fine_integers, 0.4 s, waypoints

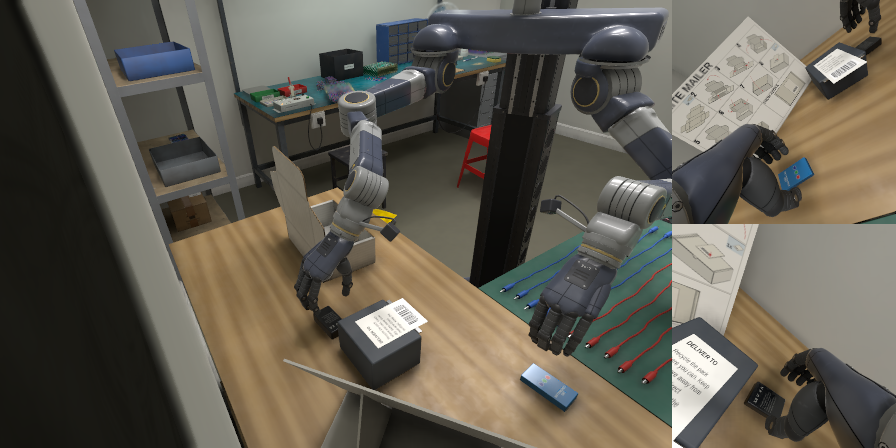R 718 -69 81, 0 0 -100, 97 -24 0, 60, tips 15 9 124, 21 84 126, 4 84 125, -13 84 121, -27 87 109. L 569 300 105, 0 0 -100, -98 21 0, 49, tips 16 -14 124, 21 -79 125, 4 -79 125, -13 -80 122, -28 -81 109. Base. Camera 1132 356 637, -61 -58 -54, -65 76 -7
71797,-6850,8107,-24728,-19367,-9,5994,1478,934,12431,2069,8430,12565,389,8424,12512,-1292,8427,12136,-2735,8667,10935,56911,29993,10500,-19741,24424,-38,4948,1557,-1414,12386,2126,-7873,12515,373,-7852,12509,-1252,-7962,12187,-2754,-8144,10944,0,0,0

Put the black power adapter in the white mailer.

71866,-7394,2151,-24813,-19255,14,5956,1482,939,12432,2065,8378,12554,391,8436,12513,-1288,8389,12126,-2709,8639,10936,56914,29962,10516,-19741,24426,-38,4947,1549,-1444,12383,2123,-7856,12520,375,-7867,12513,-1250,-7979,12189,-2750,-8112,10941,2,4,2
